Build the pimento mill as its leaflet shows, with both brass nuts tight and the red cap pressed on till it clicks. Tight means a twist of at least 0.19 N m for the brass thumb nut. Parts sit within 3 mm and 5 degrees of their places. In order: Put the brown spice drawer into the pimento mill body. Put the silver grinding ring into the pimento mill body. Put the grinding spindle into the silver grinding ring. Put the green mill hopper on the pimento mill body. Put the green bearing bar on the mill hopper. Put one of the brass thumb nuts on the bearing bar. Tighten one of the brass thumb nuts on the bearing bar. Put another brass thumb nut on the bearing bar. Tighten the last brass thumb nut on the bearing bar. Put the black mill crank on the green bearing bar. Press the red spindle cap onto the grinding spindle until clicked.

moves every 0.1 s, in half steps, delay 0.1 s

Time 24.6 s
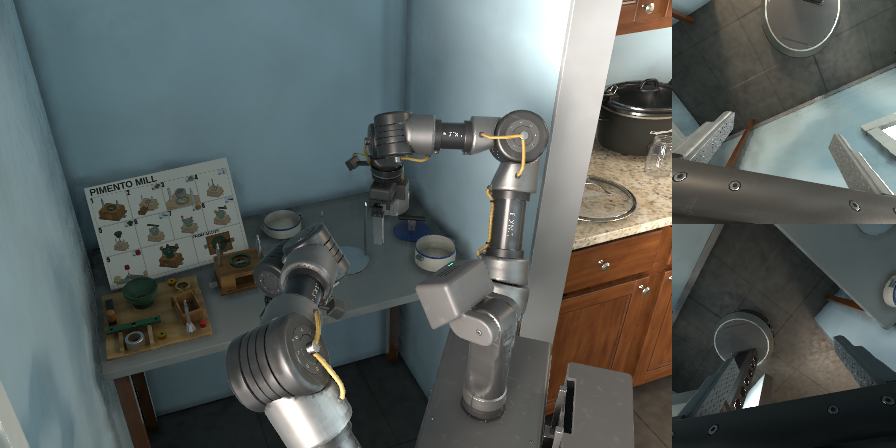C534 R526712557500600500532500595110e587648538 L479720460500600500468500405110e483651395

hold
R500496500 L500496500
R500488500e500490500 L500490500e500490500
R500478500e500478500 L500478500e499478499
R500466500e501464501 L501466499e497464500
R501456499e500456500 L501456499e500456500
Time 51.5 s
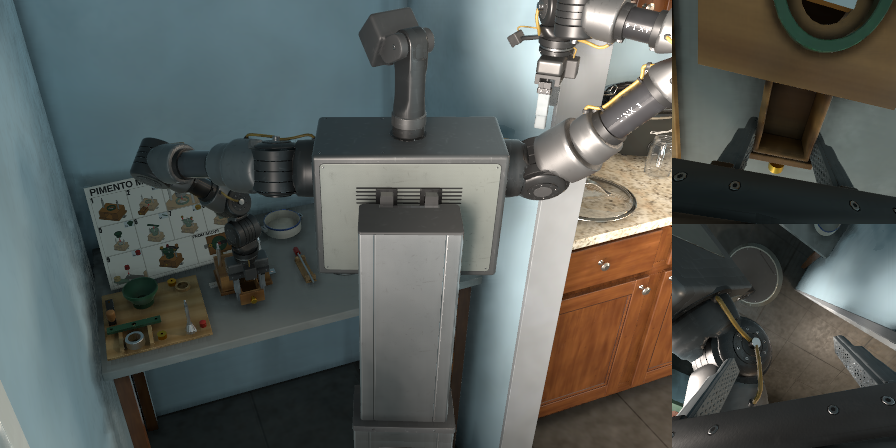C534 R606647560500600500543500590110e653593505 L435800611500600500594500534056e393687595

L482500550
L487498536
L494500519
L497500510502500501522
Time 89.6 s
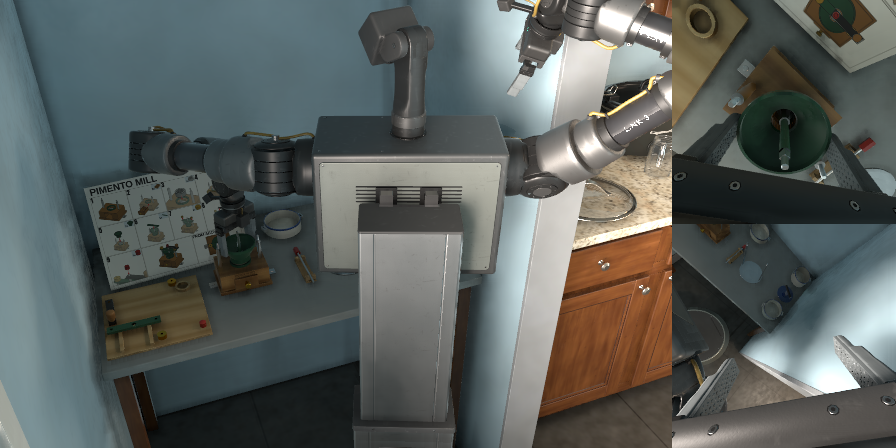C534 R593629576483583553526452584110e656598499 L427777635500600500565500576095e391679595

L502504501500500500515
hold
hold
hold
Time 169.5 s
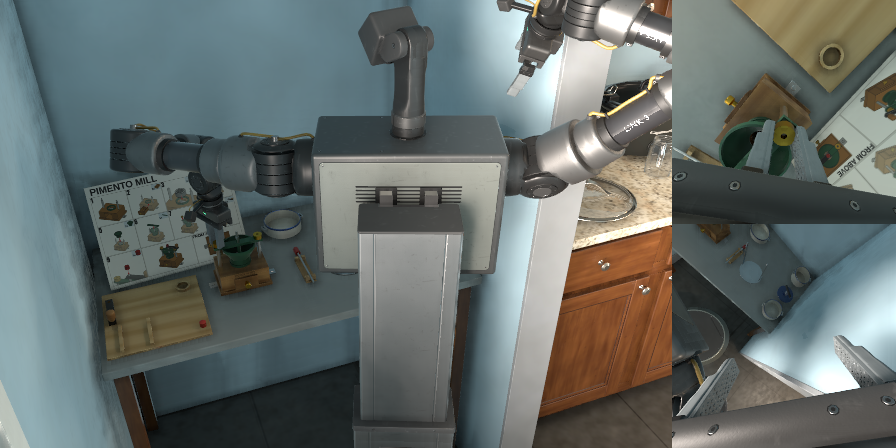C534 R592629576483583553526452584110e657598500 L413771630500600500434500575022e385673585

L503498499500620500500
L503498499500620500500
L503498499500620500500
L503498499500620500500
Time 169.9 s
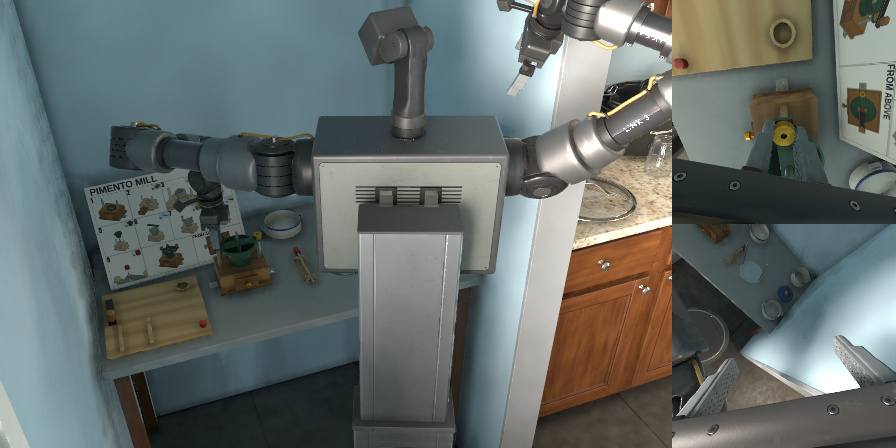C534 R592629576483583553526452584110e657598500 L413771630500600500510500600022e385672585

L503498499500620500500
L503498499499620502500e502490505
L503498499499622502500
L503498499500620500500
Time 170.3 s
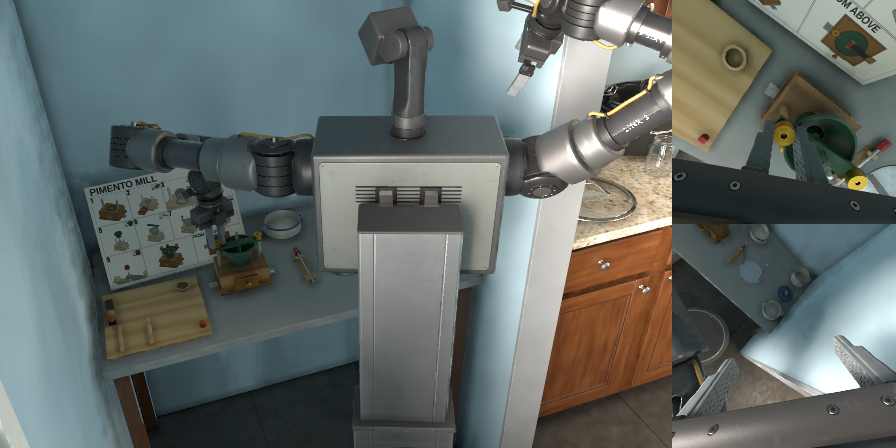C534 R592629576483583553526452584110e657598500 L413771630500600500579500561022e385671586

L503498499500620500500
L503498499500620500500
L501498498500620500500e502488505
L501498498500620500500
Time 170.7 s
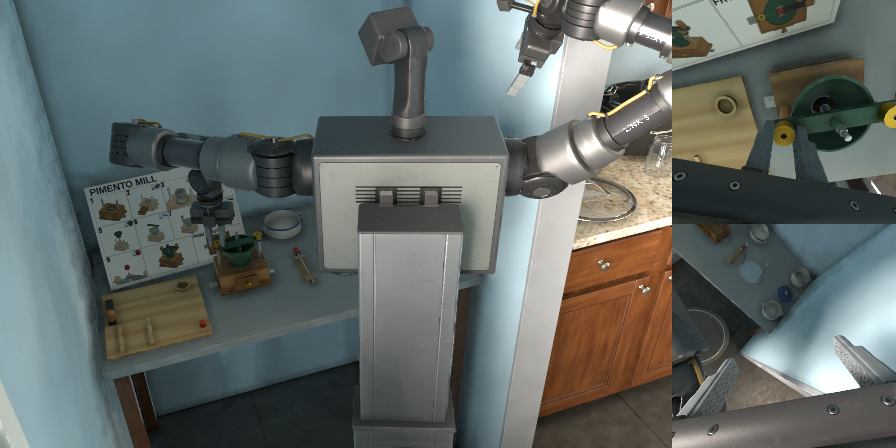C534 R592629576483583553526452584110e657598500 L413771630500600500596500473022e385669586

L501498498500620500500
L501498498500620500500
L501498498500620500500
L501498498500620500500
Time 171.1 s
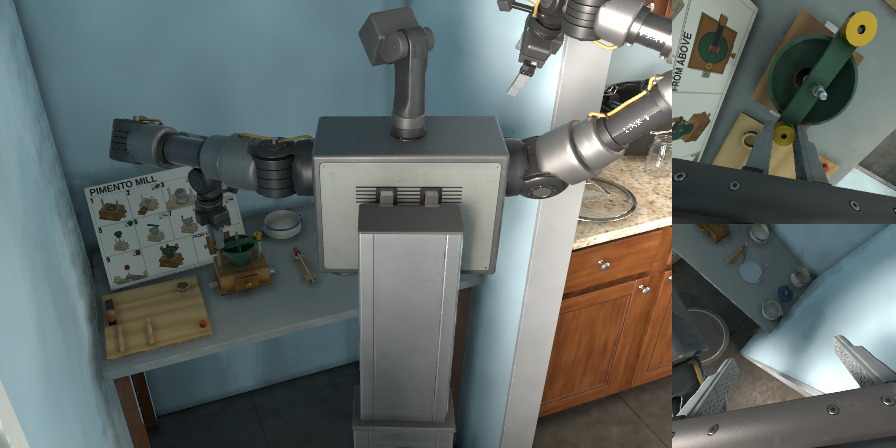C534 R593629576483583553527452584110e656598500 L413771630500600500555500416022e385669587

L500498500500612500500e504490509
L500498500500600500500
L500498500500572500500
L500498500500536500500
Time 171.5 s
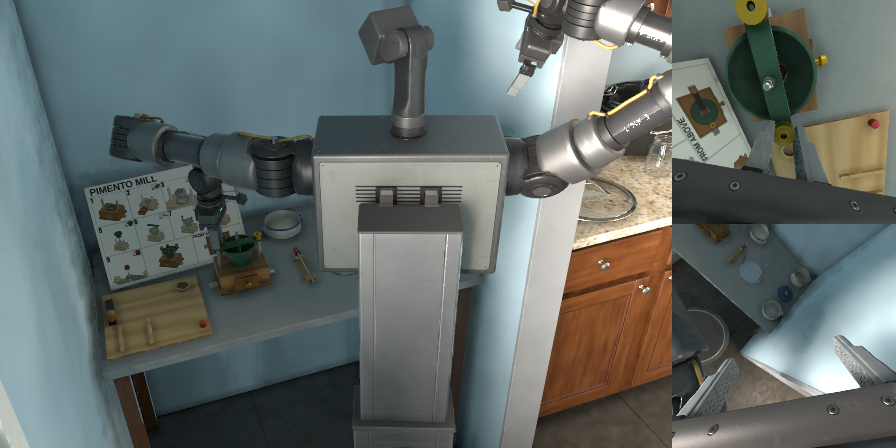C534 R593629576483583553526452584110e657598500 L413771630500600500482500402022e386667588

L500498500500512500500
hold
hold
L500498500500500500510
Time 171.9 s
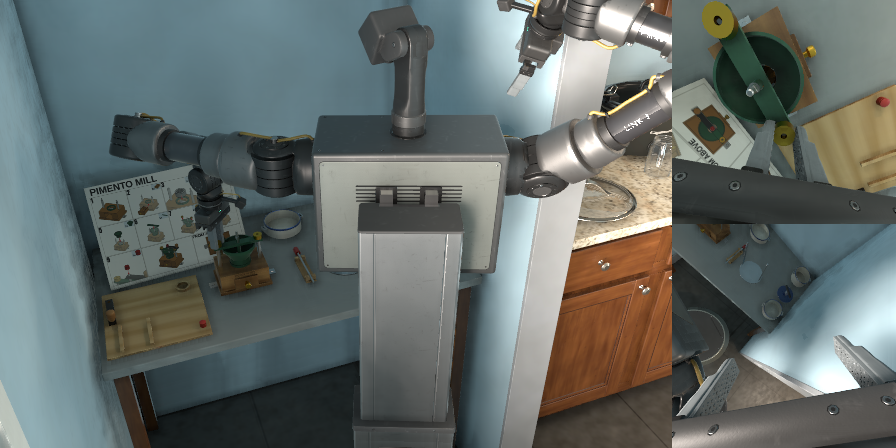C534 R593629576483583553526452584110e657598500 L413771630500600500466500406022e386667588

L500498500500500500509
hold
hold
L500498500500494500500
L500500500500468500500
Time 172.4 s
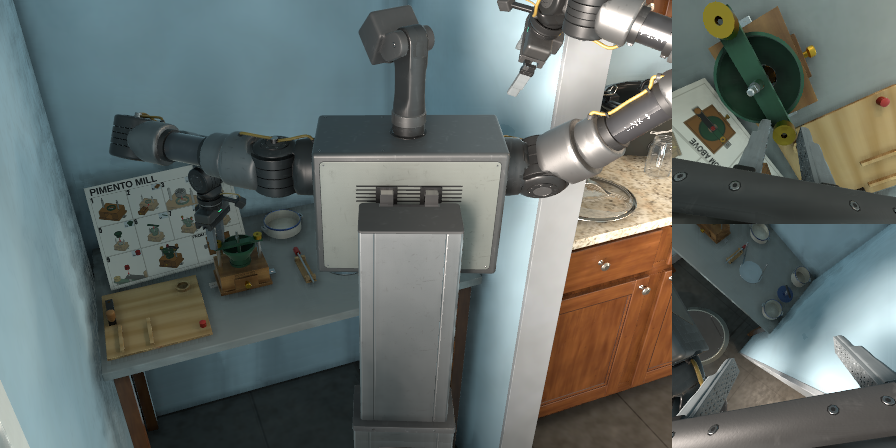C534 R593629576483583553527452584110e657598500 L413771630500600500466500406031e386667588

L500500500500436500500
L501500498500406500500
L501500498499390502500
L500500500500384500500
